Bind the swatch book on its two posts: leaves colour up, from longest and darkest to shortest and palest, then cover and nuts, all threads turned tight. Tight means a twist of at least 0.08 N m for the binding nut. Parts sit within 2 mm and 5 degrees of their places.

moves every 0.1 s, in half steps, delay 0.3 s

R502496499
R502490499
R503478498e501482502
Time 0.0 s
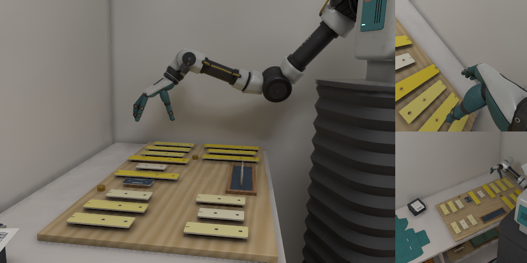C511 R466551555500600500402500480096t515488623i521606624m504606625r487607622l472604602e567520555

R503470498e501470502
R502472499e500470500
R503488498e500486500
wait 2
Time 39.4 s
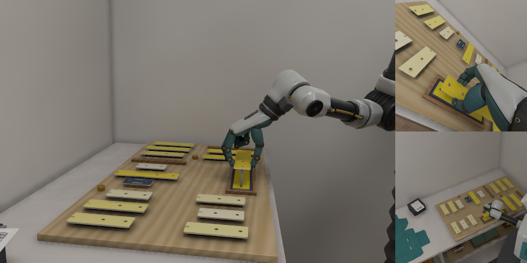C511 R532565477498600504401498514036t516521624i524572625m506572625r490543556l478542551e631532499

R501502497
R501502497
R501504497
R502504499
R502506499
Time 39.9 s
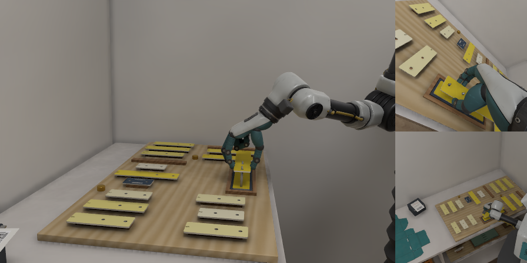C511 R532567477498600504401498514036t516521624i524572625m506572625r490543556l478542551e631532498

R501508497
R501508497
R499506498
R500508500
R502508499t500523494m499489496
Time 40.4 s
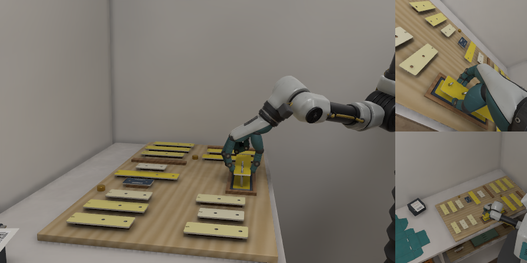C511 R532569477499600504401498514036t516521624i524572625m506572625r490543556l478542551e632533498

R502508499
R501506497
R501506497
R501508497
R500508500
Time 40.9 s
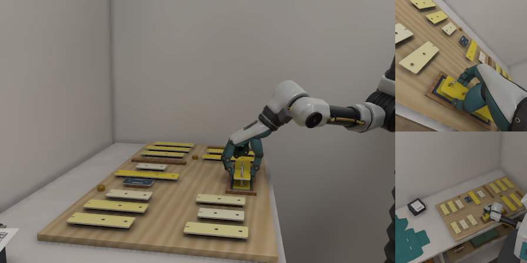C511 R532572477499600504401498514036t515521624i524572625m506572625r490543556l478542551e632533498

R500508500
R501508497
R501506497
hold
hold
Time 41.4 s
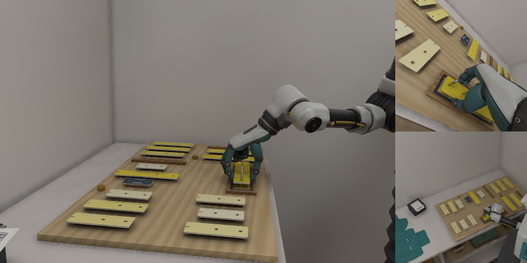C511 R532575477498600504401498514036t515521624i524572625m506572625r490543556l478542551e633533497

hold
Rt501512498i499494499m500494498
Rt501500500i500499500m500499500
Rt500498500i500502500m500502500
Rt500496500i500504500m500504500
Rt500495500i500506500m500506500r500499502l500499501
Ri500505500r500497503l501497503
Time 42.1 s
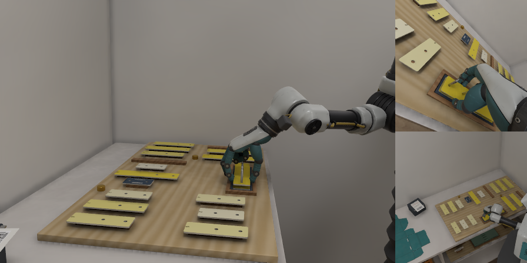C511 R532576477498600504401498514038t515520625i523573625m506573625r490543556l478542551e633533497

Rt500498500i500502500r500498506l501498505
Rr500499504
R502484499r500500503l500500502
R502460499r500500502l500500502
R499438503500494500500r500500502
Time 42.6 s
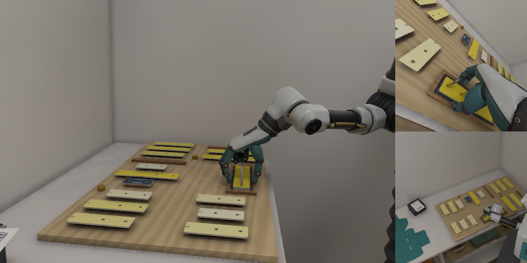C511 R532576477498600504401498514050t515514625i524579625m506579625r490540559l479539554e633533497

R494426510500486500500r500500502
R489438522499470498500r500500502l501500502
R480466539499450498500r500500502
R475488550498436497500r500500502
R475496553498434497500l500500501
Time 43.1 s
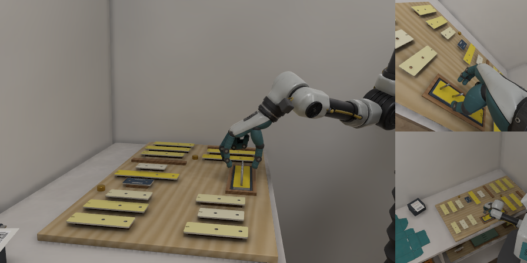C511 R531564478498600504400498509049t515514625i524578625m506579625r490540563l478539557e630531502

R477496554498436497500
R481496552499440498500
R485496552497446499500
R491496549497452499500
R496496550499456498500
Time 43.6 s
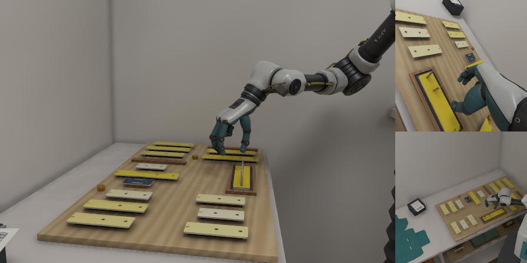C511 R526560491499600503411501455049t515514625i524578625m506579625r490540566l479539559e619507537

R504498553499458498500
R512498555497460499500
R523500558497462499500
R536504565497462499500
R548512574497460499500
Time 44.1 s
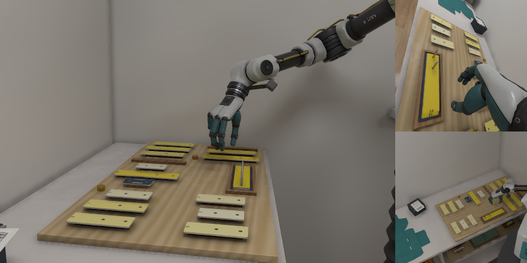C511 R524560505500600501440501420049t515514625i524578625m506579625r490540566l479539559e608485549

R552518572497464499500
R550520561497470499500
R544520551498476501500
R537518537500484500500
R527512524500490500500
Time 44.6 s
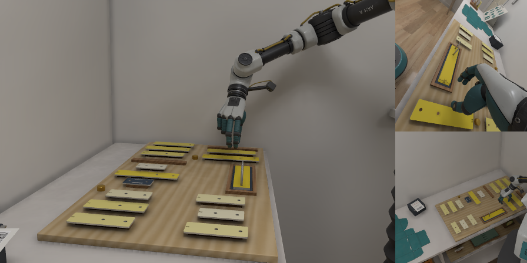C511 R533564524500600499471499404049t515514625i524578625m506579625r490540566l479539559e605473552

R516504512500494500500
R509500504502496499500
hold
R501496497500500500500
hold
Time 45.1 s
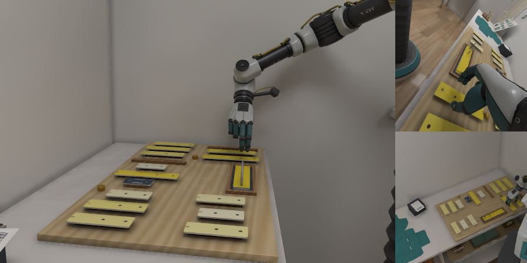C511 R541568534499600498485497401049t515514625i524578625m506579625r490540566l479539559e606474552

hold
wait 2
R503494496
hold
R503494498
hold
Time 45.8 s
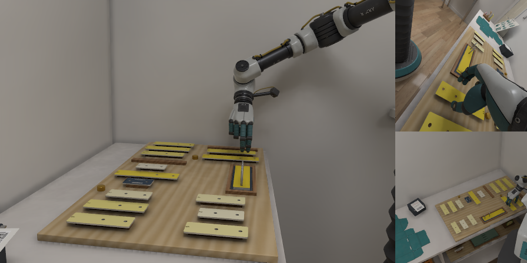C511 R541569534500600498486498401049t515514625i524578625m506579625r490540566l479539559e606475552

hold
R502514499
R500530500
R501532497
R501528497
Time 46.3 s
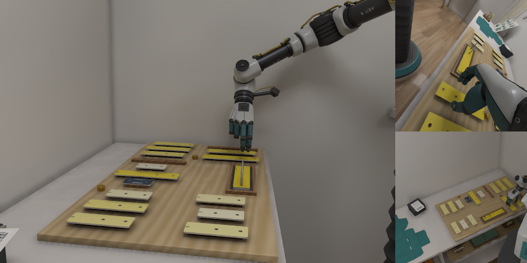C511 R542568534499600498486498401049t515514625i524578625m506579625r490540566l479539559e606474552

R501518497
R502510495
R503504496
hold
hold
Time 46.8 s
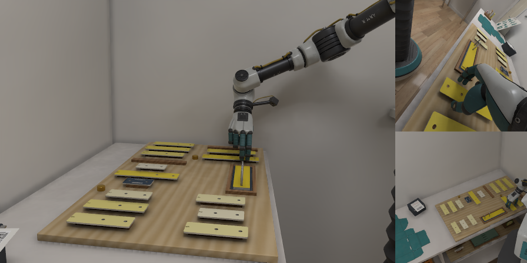C511 R541577534500600498486498401049t515514625i524578625m506579625r490540566l479539559e608486548

hold
hold
R501498497
hold
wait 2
Rt500505500i500495500m501495500
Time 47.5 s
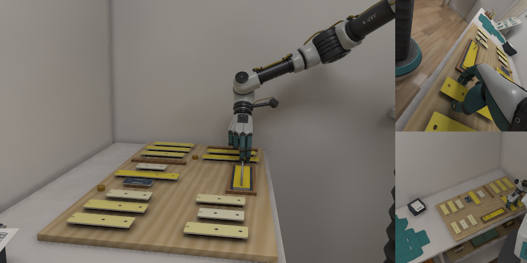C511 R541578534499600498486498401049t515514625i524578625m506579625r490540566l479539559e608488547

hold
Rt500505500i500495500m500495500
Rt500505500i500495500m500495500
Rt500500499i500495500m500495500
Rt500501500i500499500m500499500
Rt501511498i500497499m500497499r500500499l500500499
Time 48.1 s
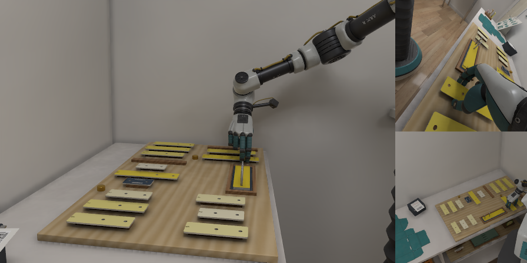C511 R541578534499600498486498401040t515518625i524574625m506574625r490540566l479539559e608488547

Rt502521496i499494499m499494498r500500497l501500497
Rt502525494i499490498m499490497
Ri499489497m499490496r500500497l501501497
Rt501523494i499487497m500488496r500500497l501500497
Rl500500498
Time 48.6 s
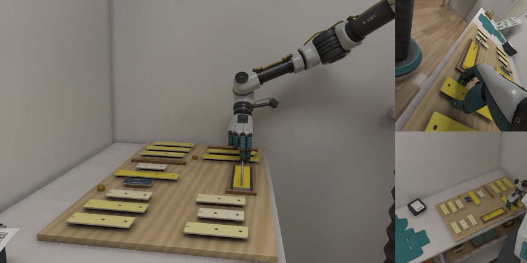C511 R541578534499600498486498401037t515520624i524573625m506573625r490540565l479539558e608488547

R500482496r500500497l500500498
R495462491500502500500
R479444475502510499500r500501497l500501498
R460440449502522499500
R445440430500532500500
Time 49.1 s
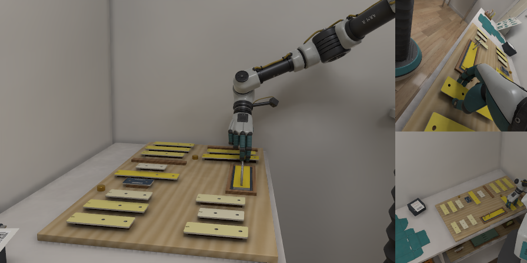C511 R541576534500600498486498401036t515521624i524572625m506572625r490540560l479539554e608487548

R443450422500538500500r500501498l500501499
R448464424500540500500
R456476426500542500500
R469488432500542500500t502524494r499501499l500501499
R476492438501542502500
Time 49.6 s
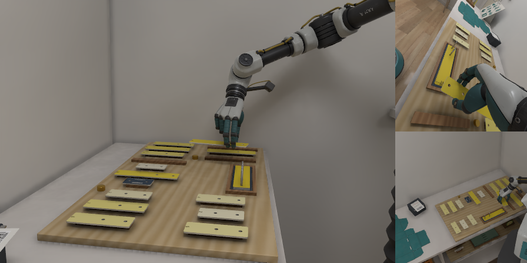C511 R528562518500600499461499408036t515521624i524572625m506572625r490541557l478541552e605476551

R486496442501542502500
R490498441499544503500
R494498439501550502500
R496498440501556502500
R502498437501560502500
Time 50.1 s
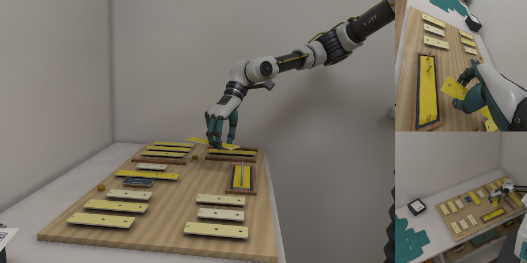C511 R521560503500600499431499427036t515521624i524572625m506572625r490542556l478542551e609489547

R505496435500564500500
R504494438500564500500
R505496447501556502500
R506500458503544501500
R507502468502534499500
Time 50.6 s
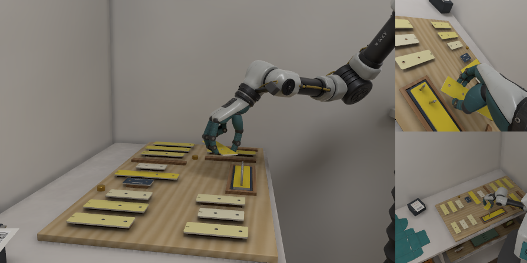C511 R520560486499600499404499472036t515521624i524572625m506572625r490542556l478542551e618517526

R506500478502524499500
R502498487500514500500
R502500495500506500500
hold
hold
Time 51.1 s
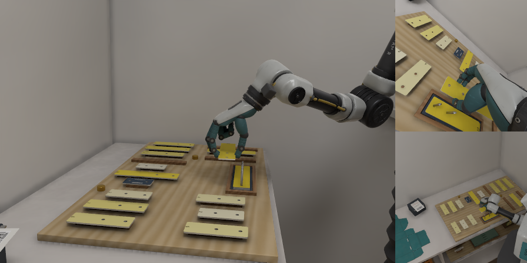C511 R522559475498600500401498513036t515521624i524572625m506572625r490542556l478542551e620530500

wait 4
Rt503524494r500501500
R502498499
hold
hold
R521500500503500501500
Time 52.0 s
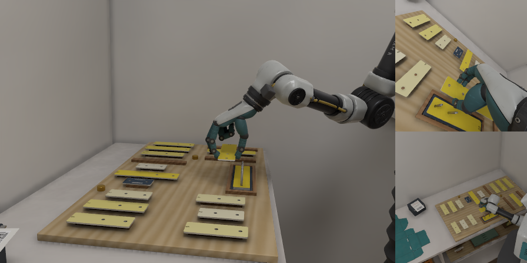C511 R522560475498600500401498514036t515521624i524572625m506572625r490543556l478542551e620531498

R539502504504500500500
R545506502504500500500
R539506504
R526508501502500499500
R513510499
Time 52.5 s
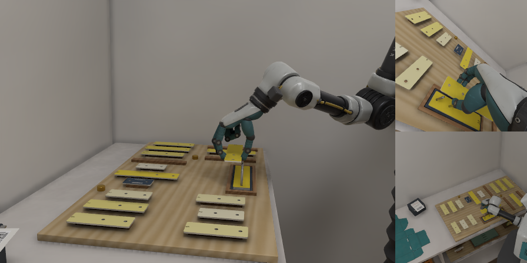C511 R527561476498600502401498514036t516521624i524572625m506572625r490543556l478542551e624531499

R506510499502500499500
R502508499
R501506497
hold
hold
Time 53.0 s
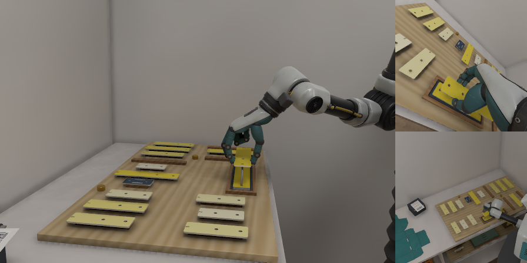C511 R532564477499600503401498514036t516521624i524572625m506572625r490543556l478542551e630532500

R500498500
hold
hold
R501498497
R501500497
R501502497
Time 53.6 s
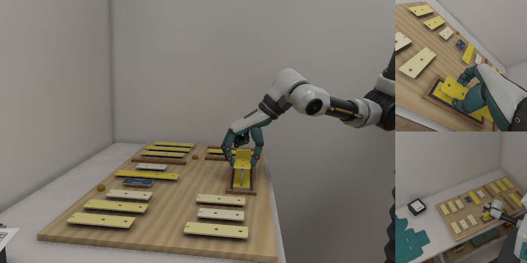C511 R532565477499600503401498514036t516521624i524572625m506572625r490543556l478542551e631532499

R501502497
R502502499
R502502499
R502502499
R501502497
R499502498
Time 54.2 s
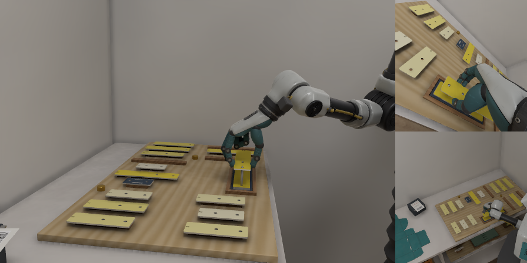C511 R532566476499600503401498514036t516521624i524572625m506572625r490543556l478542551e631532499

R499502498
R501504497
R501506497
R502508499
R502508499
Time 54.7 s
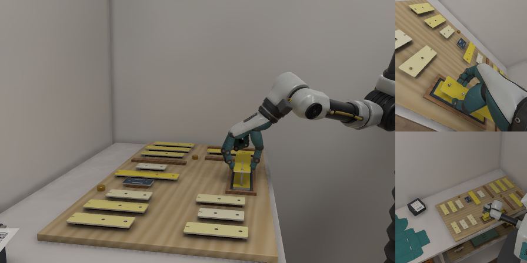C511 R532567477499600504401498514036t516521624i524572625m506572625r490543556l478542551e631532499

R501508497
R501508497
R501508497
R502508499
R502506499
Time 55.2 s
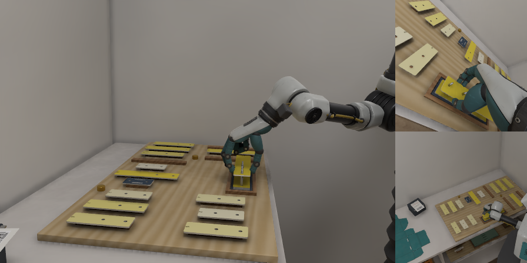C511 R532570477499600504401498514036t516520624i524572625m506572625r490543556l478542551e632533498

R501508497
R501508497
R499508498
R500508500
R499506498
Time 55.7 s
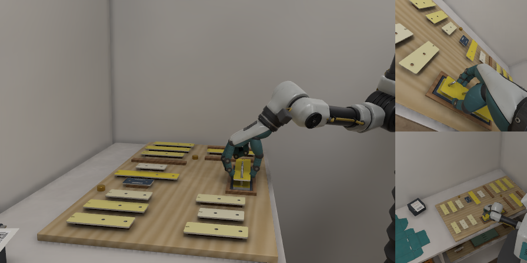C511 R532573477499600503401498514036t516521624i524572625m506572625r490543556l478542551e632533498

R501506497
hold
R502500499
hold
hold
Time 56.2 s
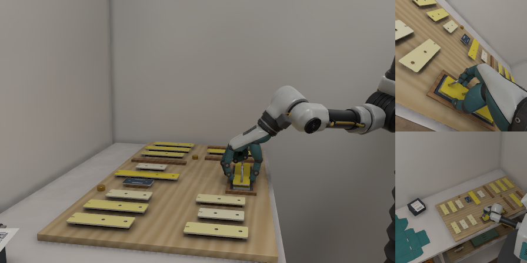C511 R532576476499600503401498514036t516520624i524572625m506572625r490543556l478542551e633533497

Rt501518496i498490498m500492498
Rt500506499i499497499m500497499
Rt500499500i500501500m500501500
Rt500497500i501503500m500503500
Rt500495500i501505500m500505500
Rt500495500i500506500m500506500r500498504l500498504
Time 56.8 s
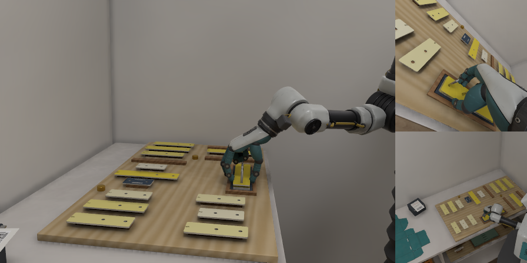C511 R532576477499600503401498514037t516520624i523572625m507572625r490543556l478542551e633533497

Rt500497500i500504500m500504500r500499504l500499503
Rr500498507l501498506
R501492497t500501500l501500503
R501472497r500500503l500500503
R497448499r500500502l500500502
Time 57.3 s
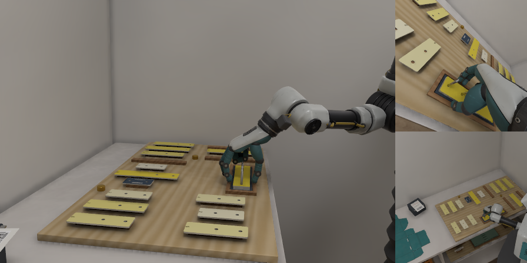C511 R532576477499600504401498514050t515514624i524579625m507579625r490541559l478541554e633533497

R488426502r500500502
R474420503
R453444510r500500502l501500501
R437476515
R440492515l501499501
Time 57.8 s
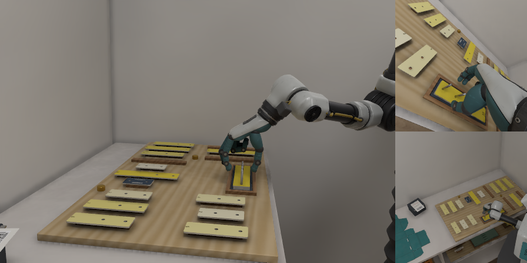C511 R531566477498600503401498514049t515515624i524579625m507579625r490541564l478540558e630532499

R456496511
R474496507
R488496502
hold
hold
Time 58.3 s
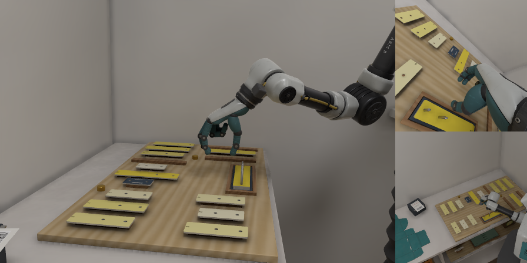C511 R517559481499600503401499514049t515515624i524579625m507579625r490541566l479539560e616528502

hold
B503497502
B512490507
B524482513
B532476518
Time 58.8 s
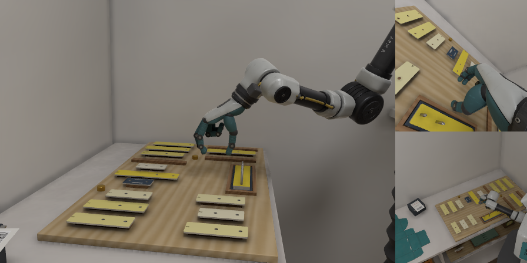C511 R515559481499600504401498514049t515515624i524579625m507579625r490540566l479539560e614528501

R486506499 B535474519
B532476517
B522483512
B510492506
hold
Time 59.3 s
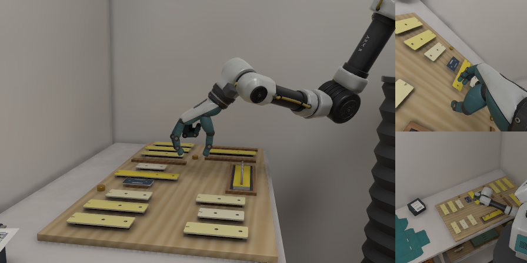C511 R500559477499600503400498510049t515515624i524579625m507579625r490540566l479539560e595528502

hold
hold
hold
hold
hold
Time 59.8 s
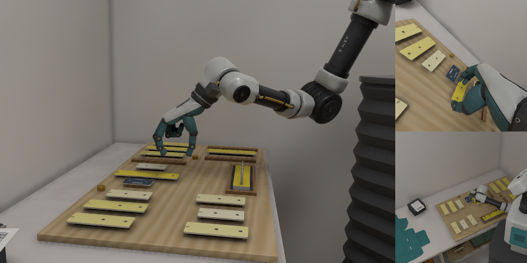C511 R490558474498600503400498507049t515515624i524579625m507579625r490540566l479539560e587528502

hold
hold
hold
R498496501500486500500
R490498506499468498500
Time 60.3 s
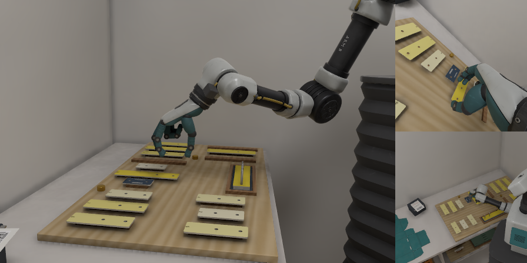C511 R488559475499600503400498507049t515515624i524579625m507579625r490540566l479539560e587528502

R484498512499452498500
R482498512499442498500
R482496512497438499500
R483494514497438499500
R485496513497438499500
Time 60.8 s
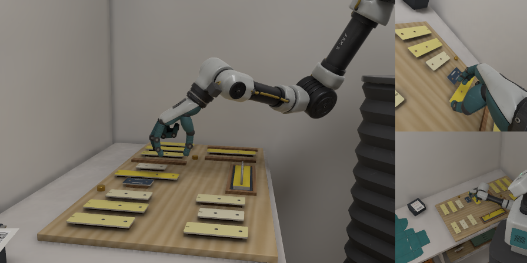C511 R487559476499600503401499485049t515515624i524579625m507579625r490540566l479539560e584524510

R485498515497438499500
R488502516497442499500
R490508515497444499500
R493514516498444501500
R495518516498446501500
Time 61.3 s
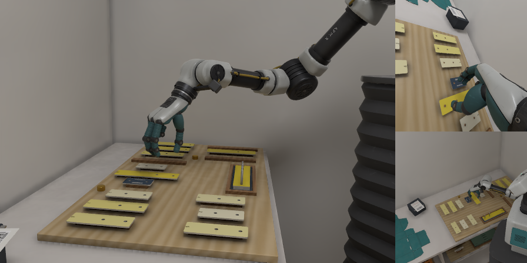C511 R482560480499600501426500433049t515515624i524579625m507579625r490540566l479539560e575513523

R497520515498452501500
R500520512500460500500
R502518508500470500500
R504514507498476501500
R503506505500486500500
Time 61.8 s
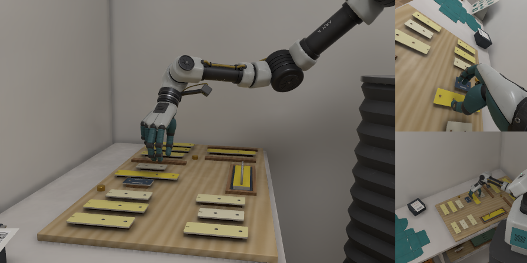C511 R480564485499600498467498406049t515515624i524579625m507579625r490540566l479539560e564507518

R504500503500492500500
hold
hold
R502496499
hold
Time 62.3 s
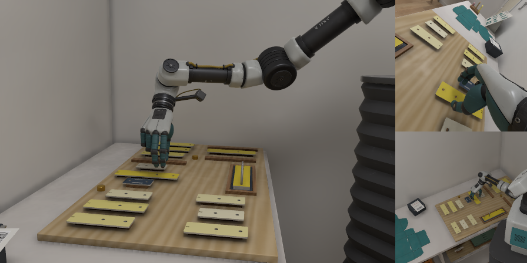C511 R480568487500600497486497401049t515515624i524579625m507579625r490540566l479539560e558506512

hold
R502514499
R502532499
R502534499503500501500
R501526497
